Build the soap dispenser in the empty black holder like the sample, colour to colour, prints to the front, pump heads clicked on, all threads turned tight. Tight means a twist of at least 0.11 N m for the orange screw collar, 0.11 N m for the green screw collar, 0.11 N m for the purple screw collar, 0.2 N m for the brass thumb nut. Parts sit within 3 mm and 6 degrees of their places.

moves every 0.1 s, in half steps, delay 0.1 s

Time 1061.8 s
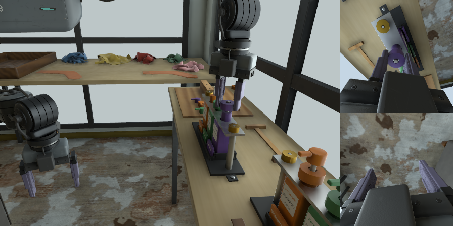C523 R430605366500600500407500463094e352556413 L541553382500600500415500553035e479441395

L497510499500496500500e496516493
L500506500500476500500e502502499
L500504500500454500500
L500502500500444500500
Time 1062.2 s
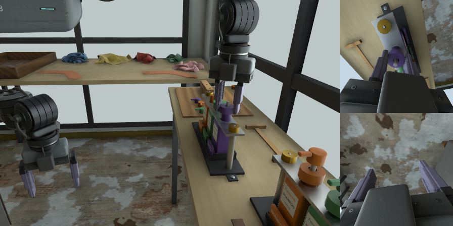C523 R430604366500600500407500463094e352556413 L541555382500600500409500542035e478444394

L498502501500442500500
L500500500500442500500
L500500500500442500500
L500502500500442500500
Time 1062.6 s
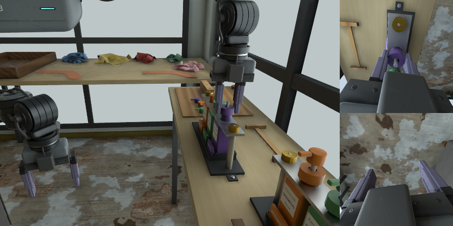C523 R430605366500600500407500463094e352556413 L541555382500600500400500498035e480441396

L500502500500446500500e522472527
L500506500500468500500e524474526
L500506500500490500500
L500504500
